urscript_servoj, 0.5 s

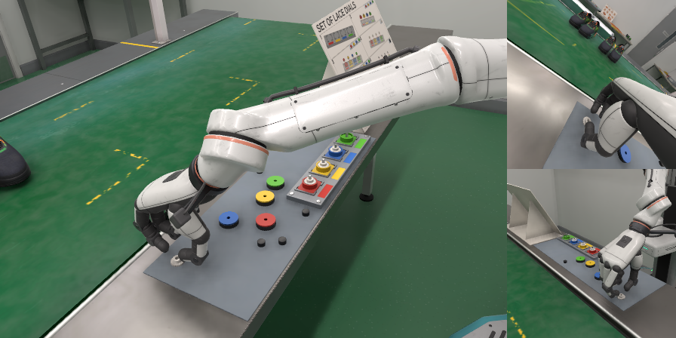R joints -45 43 61 -45 55 37, 675 526 17, 3 0 -100, 99 16 3, 11, tips 25 43 155, 25 90 157, 9 62 105, -14 57 94, -30 55 84. Torso joints 312. Camera 183 839 551, 57 -61 -55, -76 -65 -6
servoj([-0.7909, 0.7578, 1.0688, -0.7938, 0.9539, 0.6506])
rq_move(234)
set_thumb([0.025, 0.043, 0.155])
set_index([0.025, 0.090, 0.157])
set_middle([0.009, 0.062, 0.105])
set_ring([-0.014, 0.057, 0.094])
set_little([-0.030, 0.055, 0.084])
set_torso([0.312])

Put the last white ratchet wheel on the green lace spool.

servoj([-0.7891, 0.7563, 1.0881, -0.7942, 0.9238, 0.6751])
rq_move(243)
set_thumb([0.025, 0.047, 0.155])
set_index([0.025, 0.085, 0.157])
set_middle([0.009, 0.062, 0.106])
set_ring([-0.014, 0.057, 0.093])
